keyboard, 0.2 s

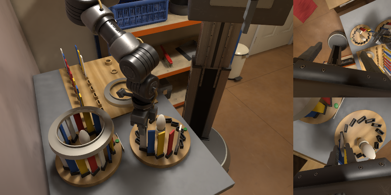R -10 595 476, 0 100 0, 31 0 95, 20. L 288 213 460, 0 100 0, -99 0 14, 110. Base. Camera 759, 0 68 73, 100 0 0

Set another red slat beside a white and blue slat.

R> r20 w1
